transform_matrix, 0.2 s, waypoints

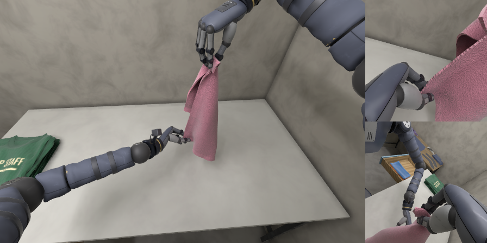R 535 -74 1313, -6 12 -99, -40 91 13, 1, tips 18 35 125, 22 51 126, 5 50 127, -13 47 122, -28 49 109. L 568 -21 955, 10 -89 -44, -99 -11 0, 0, tips 16 -38 125, 22 -53 126, 8 -50 127, -12 -47 122, -28 -49 109. Base. Head 0 45. Camera 132 0 1495, 71 0 -71, 0 -100 0
right matrix: -0.914 -0.400 -0.060 0.535 -0.405 0.907 0.118 -0.074 0.007 0.132 -0.991 1.313; gripper: 0.001; thumb: 0.018 0.035 0.125; index: 0.022 0.051 0.126; middle: 0.005 0.050 0.127; ring: -0.013 0.047 0.122; little: -0.028 0.049 0.109
left matrix: 0.046 -0.994 0.096 0.568 -0.434 -0.106 -0.895 -0.021 0.900 -0.001 -0.436 0.955; gripper: 0.000; thumb: 0.016 -0.038 0.125; index: 0.022 -0.053 0.126; middle: 0.008 -0.050 0.127; ring: -0.012 -0.047 0.122; little: -0.028 -0.049 0.109
base: 0.000 0.000 0.000
head: -0.001 0.785

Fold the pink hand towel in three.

right matrix: -0.920 -0.388 -0.057 0.536 -0.392 0.912 0.120 -0.074 0.005 0.132 -0.991 1.313; gripper: 0.000; thumb: 0.019 0.070 0.109; index: 0.019 0.033 0.117; middle: 0.005 0.040 0.121
left matrix: 0.049 -0.993 0.103 0.568 -0.437 -0.114 -0.892 -0.020 0.898 -0.002 -0.439 0.956; thumb: 0.019 -0.072 0.108; index: 0.019 -0.034 0.118; middle: 0.005 -0.038 0.120
head: -0.005 0.787
